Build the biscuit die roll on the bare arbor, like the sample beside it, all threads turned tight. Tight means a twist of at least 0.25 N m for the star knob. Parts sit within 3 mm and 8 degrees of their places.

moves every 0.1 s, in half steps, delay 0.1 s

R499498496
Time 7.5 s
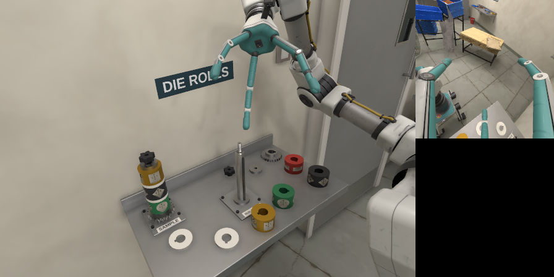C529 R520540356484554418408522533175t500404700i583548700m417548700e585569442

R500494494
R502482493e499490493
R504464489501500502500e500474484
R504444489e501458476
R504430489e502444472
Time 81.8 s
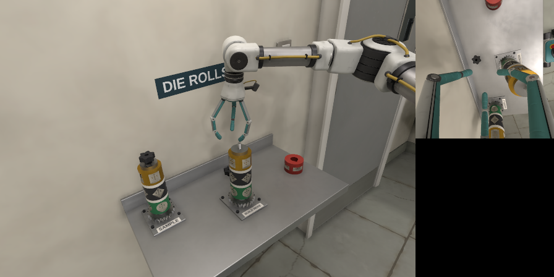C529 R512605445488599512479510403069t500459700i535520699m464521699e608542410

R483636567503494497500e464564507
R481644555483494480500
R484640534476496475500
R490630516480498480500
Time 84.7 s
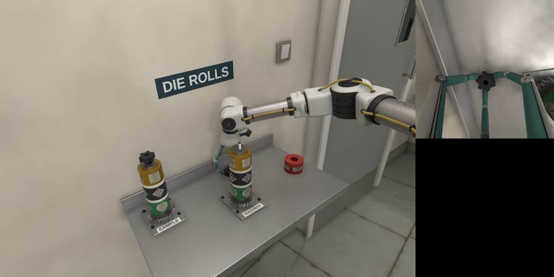C529 R509656459493599510484509402040t500477698i524515699m476515699e595566411

R500486497
R500466497
R500434497501496502500
R502400496504488502500
R504376489510472505500e539444506
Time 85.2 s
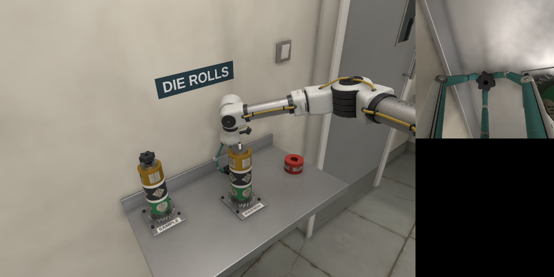C529 R509652459493599510484509402040t500477698i524515699m476515699e596565411

R504364480516454507500e558436506
R508368469522438510500e580440505
R512376461526428509500e586448503
R514384451526422506500e584454500
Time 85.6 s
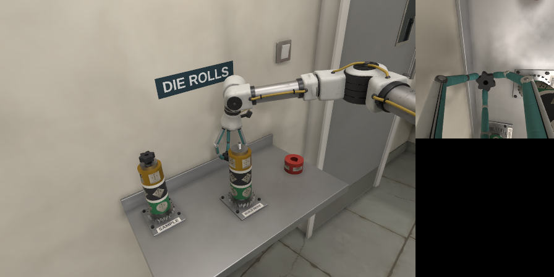C529 R509632458487598515504516401040t500477698i524515699m476515699e604555412

R513388444524420501500
R512390437517420496500
R511392433509420489500
R513398432501420483500
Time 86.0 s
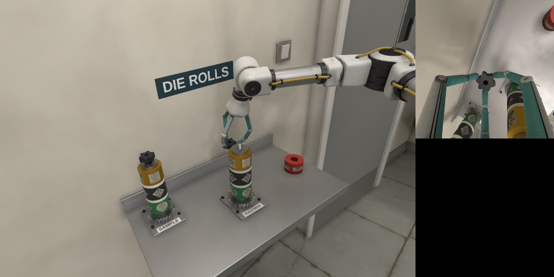C529 R511614451477595521544529415040t500477698i524515699m476515699e616548412

R513402432495420478500e487454490
R511406430488422476500t500524492i465479485m535479485e468454490
R510406426482426476500e460450487
R511418417480434480500
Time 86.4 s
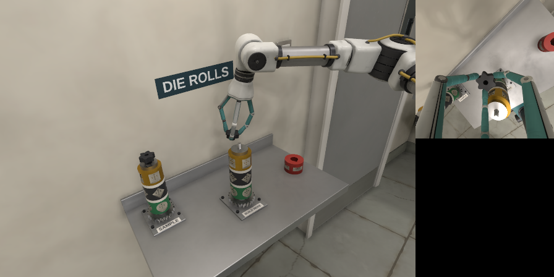C529 R513599440480597511578523441040t500477698i524515699m476515699e616540410

R513432413484446485500
R516456413489462491500
R515482422493478495500
R512502437
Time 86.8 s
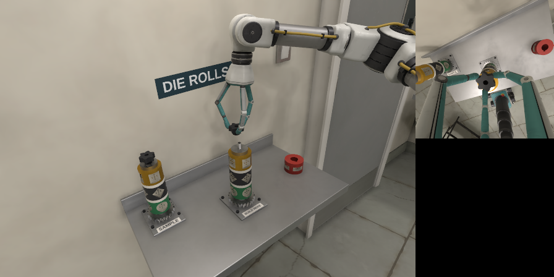C529 R516588426488599497594510468040t500477698i524515699m476515699e612534408

R507512462
R502512480
hold
hold
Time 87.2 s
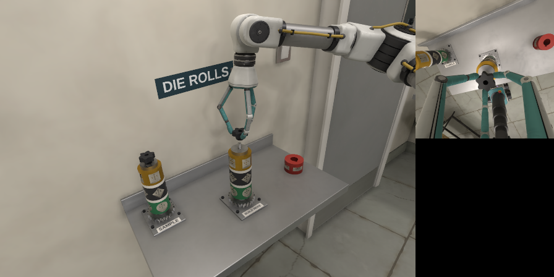C529 R517589418489599495596509472040t500477698i524515699m476515699e614535409

hold
hold
R496504495500500494500
R492508496499500490500
R492514496e475494498
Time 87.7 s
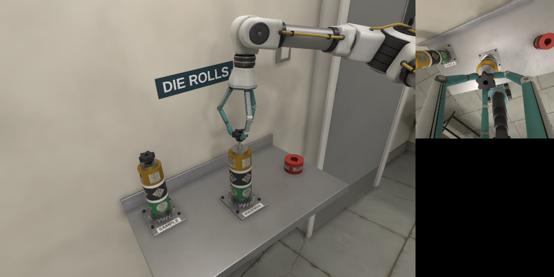C529 R517590418489599494596509472040t500477698i524515699m476515699e614535409

R492514496501500492500e480498498
R497514497
R499512496502500499500t500523493m536480485
R500510497
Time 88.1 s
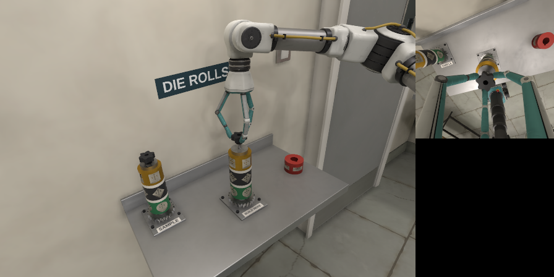C529 R516592418494600494596504472040t500477698i524515699m476515699e610535408

hold
hold
R499504498
R497502500
R494502500
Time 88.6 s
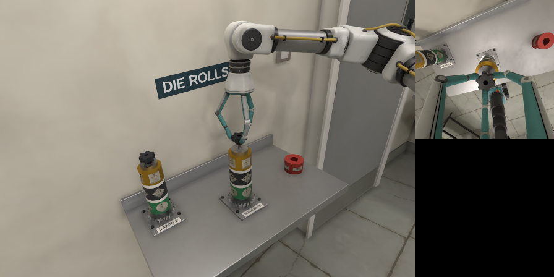C529 R516593418494600495596504472040t500477698i523515699m476515699e610535409

R493502498
R493502495
R496502493
R499502490
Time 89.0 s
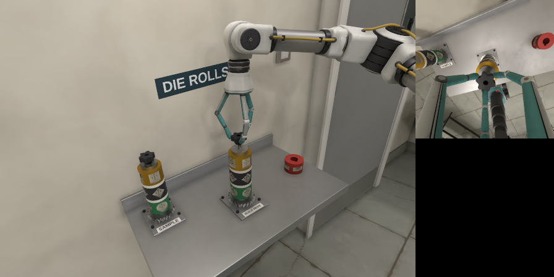C529 R516593418494600495596504472040t500477698i524515699m476515699e610535408

R502502490
R505502490i464481485
R508502494
R507502496
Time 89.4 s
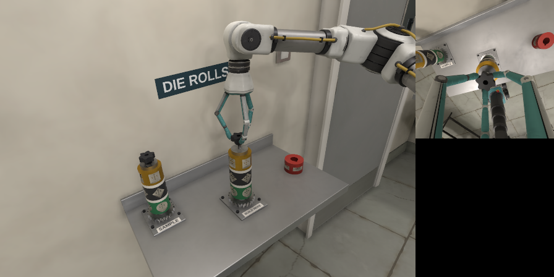C529 R516593418494600495596504472040t500477698i524514699m476515699e610535408

R507502499
R505502503
R504502505
R500502506
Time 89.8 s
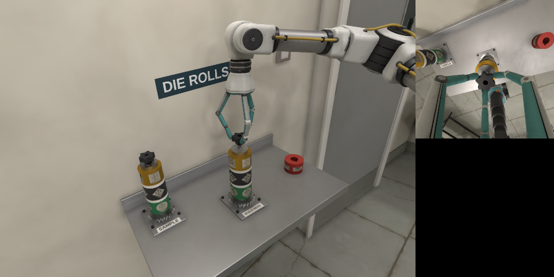C529 R517593418494600495596505472040t500477698i523515699m476515699e611535409

R495502504
R493502501
R492502499
R492502496
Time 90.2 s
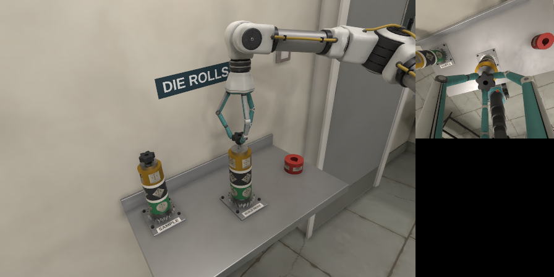C529 R517593419494600495596504472040t500477698i523515699m476515699e610535409

R494500492
R498498491
R501500492
R502500493
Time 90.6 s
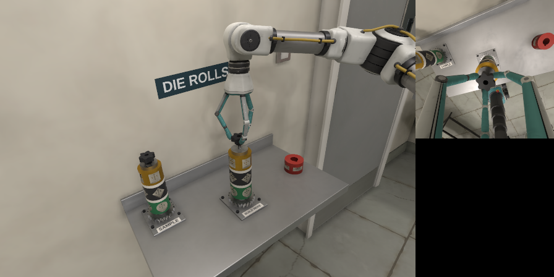C529 R516594419494600495596504472040t500477698i524515699m476515699e610536409

hold
hold
hold
R499508496
R500516497500504500500
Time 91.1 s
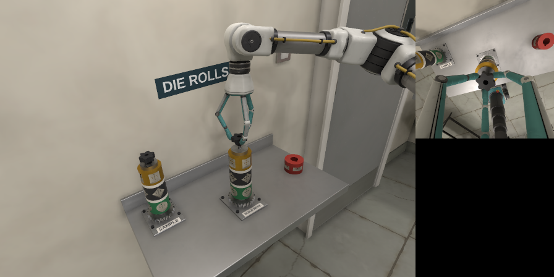C529 R516594419494600495596504472040t500477698i524514699m476515699e610536409

R500518500500530500500e507504502
R502512499500564500500e514492498
R500504497500602500500e515482496
R502500496500628500500t500522494m535479485
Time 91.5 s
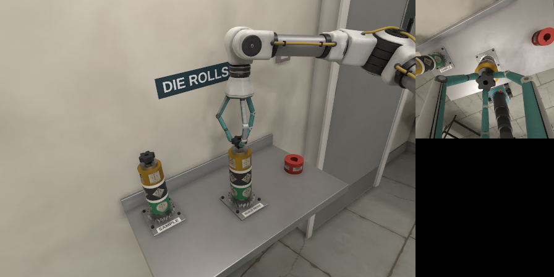C529 R516596419494600495592504460040t500477698i524515699m476516699e611536409

R500500497500644500500e512476492
R500500497500650500500
R500500497500652500500e502472490
R499500496500652500500e495468488
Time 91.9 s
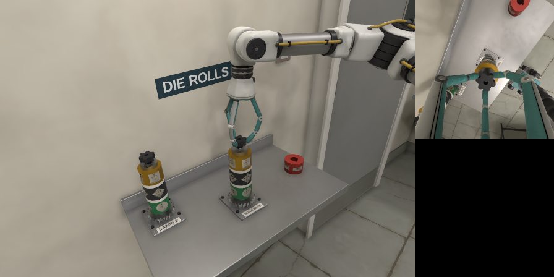C529 R517596419492600501542504409040t500477698i524514699m476515699e613532408

R499500496500654500500
R499500496500654500500e483466486
R497502497500654500500i463483484m534478485
R497500497500654500500e477464483
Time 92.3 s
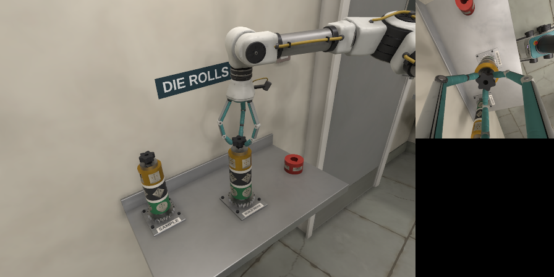C529 R517596419495600506472504404040t500477699i524514699m477515698e612527406

R497500497500654500500
R499500498500654500500e474468482
R497500500500654500500
R497500500501654502500e473468481
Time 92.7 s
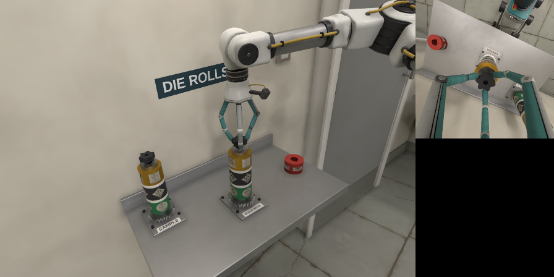C529 R518596419502600507406504466040t500476699i524514699m477515698e607521403

R497500500503654500500
R497500500502654499500e475470479
R497500500500654500500
R498500501500654500500e480472480
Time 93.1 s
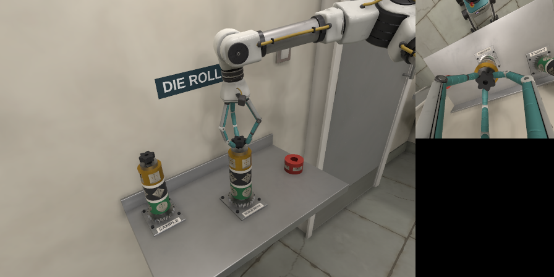C529 R518596418507600504412504547040t500476699i524514699m476514698e603516399

R500500500501654502500
R500500500502654499500e489470478
R500500500502654499500
R500500500502654499500
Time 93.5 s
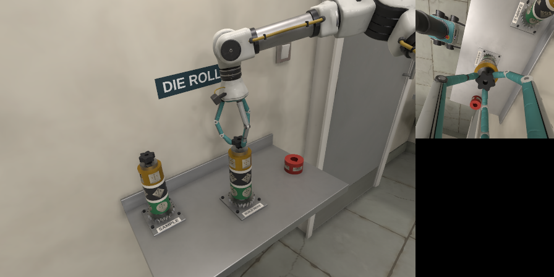C529 R517597418507600497475505597040t500476699i524514698m476514698e600511396

R501500502500654500500e505484490
R500500500500652500500e514494498
R500500500500640500500e520502504
R502500499502620499500
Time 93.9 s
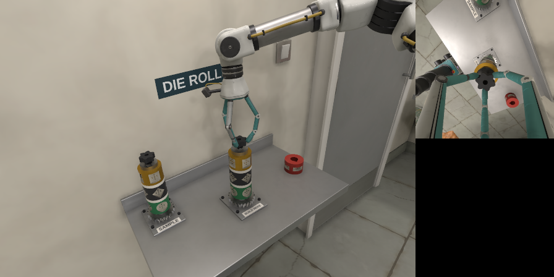C529 R517597418503600492555505584040t500476699i524514698m476514698e600508394

R502500499502582499500
R500500497
hold
hold
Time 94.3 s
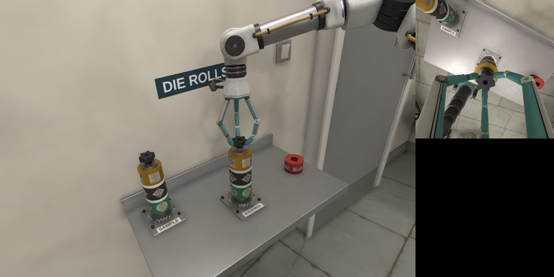C529 R516597418499600492590505544040t500476699i523514698m476514698e602507394

hold
hold
Rt500512497i481491494m518490494
R500500497500492500500t500499500i500500501m500500501
R499500496501466502500i501500500m499500500
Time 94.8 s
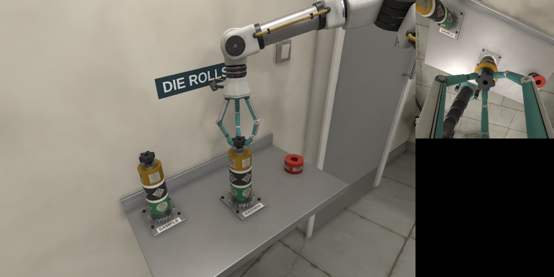C529 R516597418499600492591505542040t500476699i523514698m476514698e602507393

R500500494504432505500t500498500i501501500m499501500
R500498494507394505500t500499500i501501499m499501499e512528521
R500496494508366506500t500498500i502500500m499502500
R502494493510348505500t500492500i505502500m495504500e514532522
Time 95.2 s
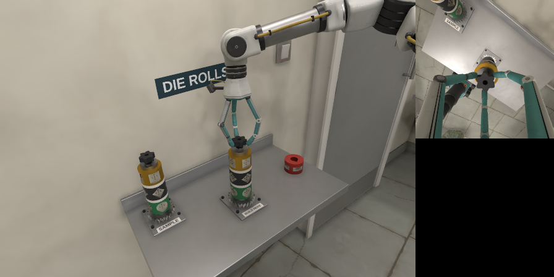C529 R517597418499600493575505566046t500473699i526517699m473515699e604509395

R502494493510342505500i505502501m496503501
R500494494508340504500i503501501m498501501e514534522
R500494494507340502500
R499496496504338502500e509540523
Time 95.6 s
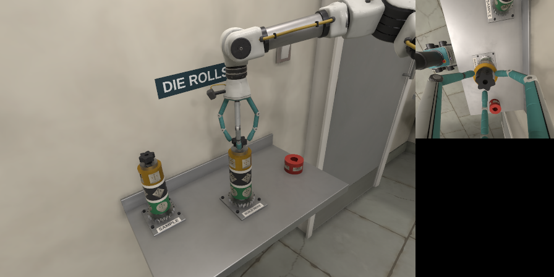C529 R517596418500600498502502600058t500465699i530518699m469518699e606514399

R499498496503338500500
R500498497500338500500e507540520
R500498497500338500500
R500496497500338500500e504538517
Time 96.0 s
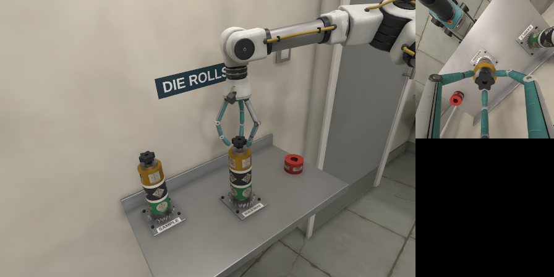C529 R517596418500600500424500565057t500465699i530518700m470518700e608520402

R499498496500340500500
R499498498500340500500e500536516
R497498497500340500500
R500498497500338500500e500532513
